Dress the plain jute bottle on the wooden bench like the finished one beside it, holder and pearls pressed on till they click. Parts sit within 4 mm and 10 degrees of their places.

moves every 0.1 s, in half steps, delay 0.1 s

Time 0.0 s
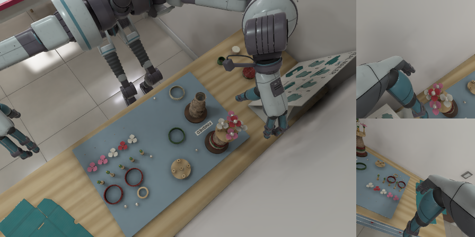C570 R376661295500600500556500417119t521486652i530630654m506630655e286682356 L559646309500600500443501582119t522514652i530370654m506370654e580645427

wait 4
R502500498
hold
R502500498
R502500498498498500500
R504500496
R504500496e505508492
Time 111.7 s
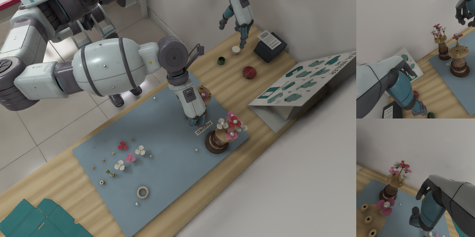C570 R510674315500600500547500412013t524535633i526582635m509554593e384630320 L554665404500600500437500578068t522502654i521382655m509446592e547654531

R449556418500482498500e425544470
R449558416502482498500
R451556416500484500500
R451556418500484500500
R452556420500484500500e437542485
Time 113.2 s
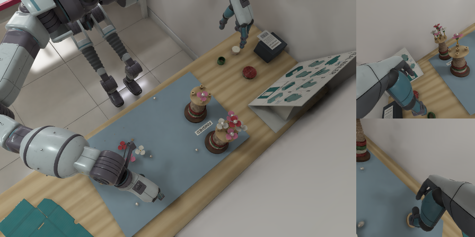C570 R472718252500600500581500441013t524535633i526582635m509554593e343663308 L554665404500600500437500578068t522502654i521382655m509446592e547654532

R454558423500484500500
R466554442500488500500
R481546468
R493528489e496508502
R498510498498500500500
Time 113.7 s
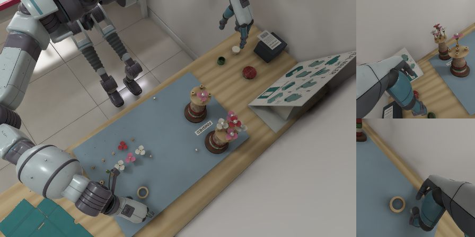C570 R462732236500600501587501451013t524535633i526582635m509554593e343672308 L554665404500600500437500578068t522502654i521382655m509446592e547653532

hold
hold
hold
R489502509
R482502516
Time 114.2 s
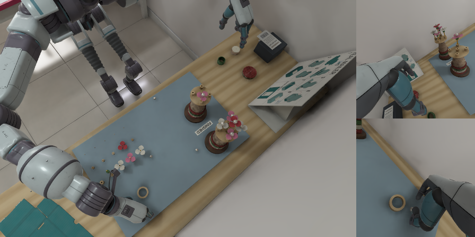C570 R462733236500600500587500451013t524535633i526582635m509554593e343672308 L554665404500600500437500578068t522502654i521382655m509446592e547654531

R482508514
R491514509
R496522504
R500520500
R500512498
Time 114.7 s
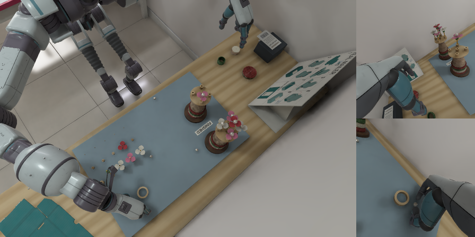C570 R459736238500600500587500450013t524535633i526582635m509554593e338673308 L554665404500600500437500578068t522502654i521382655m509446592e547654531

R500504500
hold
hold
hold
R500502500
R500504500
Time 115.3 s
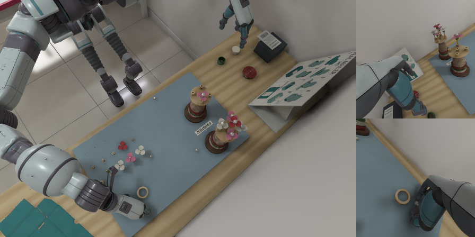C570 R459737238500600500587500451013t524535633i526582635m509554593e338674308 L554665404500600500437500578068t522502654i521382655m509446592e547654531

R500506500i499500501
R500500500
Ri499501501
hold
hold
hold
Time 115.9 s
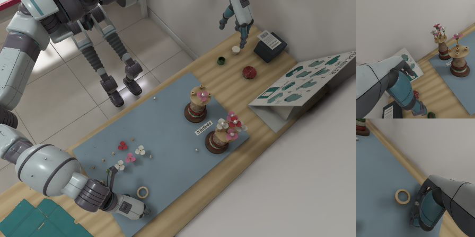C570 R459737238500600500587500451013t524535633i526581635m509554593e338674308 L554665404500600500437500578068t522502654i521382655m509446592e547654531

hold
hold
hold
hold
R502500498t500502500i500498500
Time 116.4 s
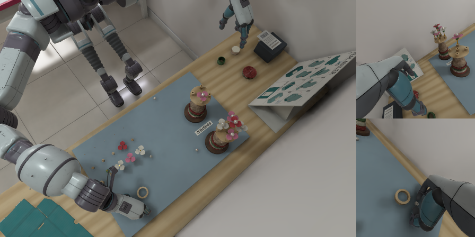C570 R459737238500600500587500451013t524535633i526582635m509554593e338674308 L554665404500600500437500578068t522502654i521382655m509446592e547654531

R502498496t500505500i501495500
hold
R500498500i501495500
Ri500495500
Rt500501500i500495500
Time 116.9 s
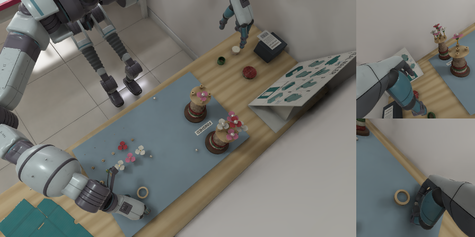C570 R459737238500600500587500451005t524540633i527576635m509554593e339674308 L555665404500600500437500578068t522502654i521382655m509446592e547654531

Rt500502500i501495500
Rt500504500i501495500
Rt500504500i501495500
Rt500499500i499500500
Rt500501499i500499499m500500498
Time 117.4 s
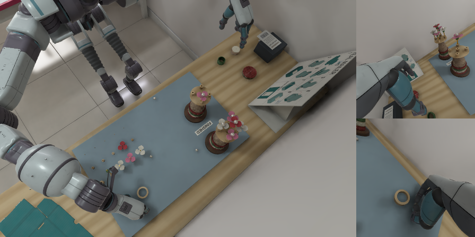C570 R459737238500600500587500451000t524542634i528569636m509554593e339674308 L554665404500600500437500578068t522502654i521382655m509446592e547654531

Rt500502498i500498498m500499496
Rt500504499i500497499
R500498500m500500496
R500492500m500500496
R498482500i501497498m500500496
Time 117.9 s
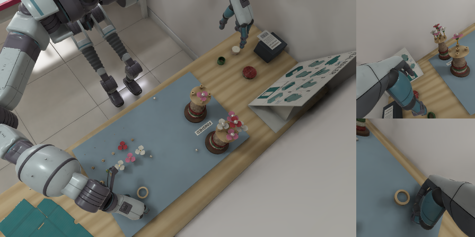C570 R459736238500600500587500451000t524543633i527570636m509554588e339674308 L554665404500600500437500578068t522502654i521382655m509446592e547654531

R495464508500498500500m500500497
R490448521500496500500
R479434544500492500500m500501498
R469428565500492500500e443466510
R462426574502492500500
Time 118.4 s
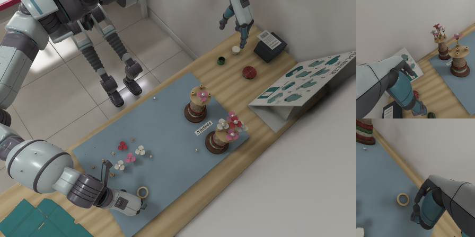C570 R456725244500600499589500454000t524543633i528570636m509555584e334671309 L555665404500600500437500578068t522502654i521382655m509446592e547654531

R460426576502490500500
R459430578502490500500
R459440580502490500500e440482518
R458466586502492500500e435488521
R459498584504492500500e437500521
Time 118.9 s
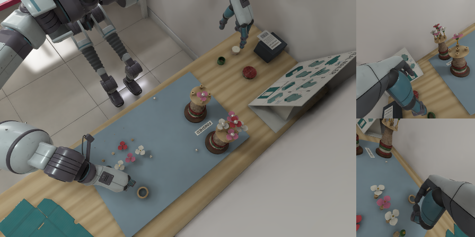C570 R446708263500600499592499461000t524543633i528570636m509555583e317664313 L554665404500600500437500578068t522502654i521382655m509446592e547654531

R471528559504494500500e456508515
R485544529
R497534506
hold
hold
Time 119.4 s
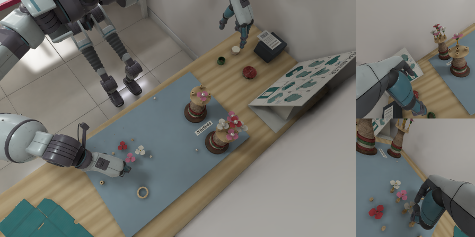C570 R441713274500600500593500463000t524543633i528570636m509555583e308666316 L555665404500600500437500578068t522502654i521382655m509446592e547654531

R500500502
hold
hold
hold
hold
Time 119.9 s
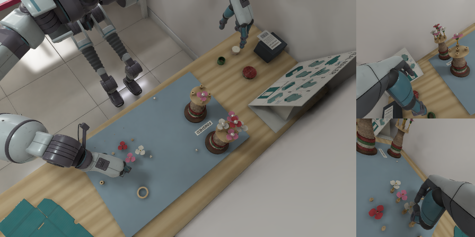C570 R441713274500600500593500463000t524543633i528570636m509555583e308666316 L554665404500600500437500578068t522502654i521382655m509446592e547654531

R500500500
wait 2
R497508510
R496516520
R498518514
R502512502
R505510494
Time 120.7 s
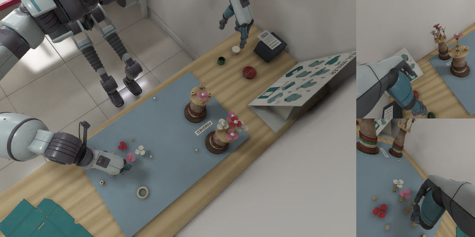C570 R441716276500600500593500463000t524543633i528570636m509555583e307667317 L554665404500600500437500578068t522502654i521382655m509446592e547654531

R505510494
R505510494
R505508494
R502506496
hold
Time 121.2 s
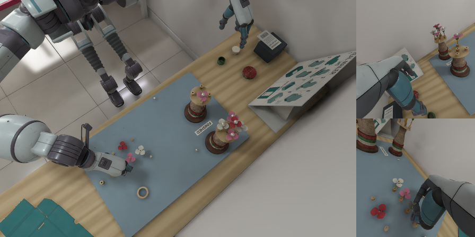C570 R442718275500600500593500464000t524543633i528570636m509555583e308668316 L554665404500600500437500578068t522502654i521382655m509446592e547654531

hold
hold
hold
R500506500
R500512500
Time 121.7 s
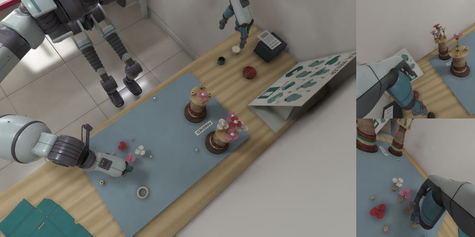C570 R442719275500600500593500463000t524543633i528570636m509555583e308668316 L554665404500600500437500578068t522502654i521382655m509446592e547654531

R498516502
R498518502
R498518500
hold
hold
